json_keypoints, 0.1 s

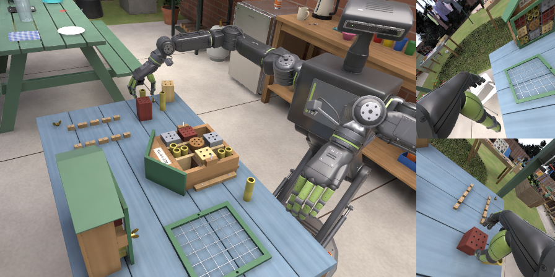R 387 -672 125, 1 0 -100, 94 -33 1, 59, tips 15 10 124, 24 84 126, 6 84 126, -10 40 66, -21 39 60. L 501 161 267, 0 0 -100, -100 0 0, 96, tips 15 12 123, 21 -106 124, 4 -106 125, -13 -107 122, -28 -104 102. Base. Camera 1025 323 771, -59 -55 -60, -72 69 8
{"right": {"points": [386.5, -672.3, 244.9, 350.2, -659.0, 124.6, 424.5, -685.4, 125.1], "thumb": [15.1, 10.0, 124.4], "index": [23.9, 83.7, 125.8], "middle": [6.4, 84.1, 125.7], "ring": [-9.8, 40.0, 66.2], "little": [-21.4, 39.3, 59.7]}, "left": {"points": [501.0, 161.2, 387.0, 442.7, 161.2, 267.2, 558.7, 161.2, 266.9], "thumb": [15.1, 12.0, 123.1], "index": [21.1, -105.6, 124.2], "middle": [4.0, -106.2, 125.3], "ring": [-12.5, -106.9, 121.5], "little": [-28.1, -104.4, 102.2]}, "base": [0.0, 0.0, 0.000]}

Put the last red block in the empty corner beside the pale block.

{"right": {"points": [385.6, -671.1, 234.3, 347.7, -657.2, 114.0, 425.2, -684.8, 114.6], "thumb": [15.1, 7.0, 124.4], "index": [23.9, 86.7, 125.8], "middle": [6.4, 87.1, 125.7], "ring": [-9.8, 40.1, 65.5], "little": [-21.5, 39.3, 58.9]}, "left": {"points": [501.0, 161.1, 387.1, 442.7, 161.1, 267.3, 558.7, 161.1, 266.9]}, "base": [-0.1, -0.1, 0.000]}
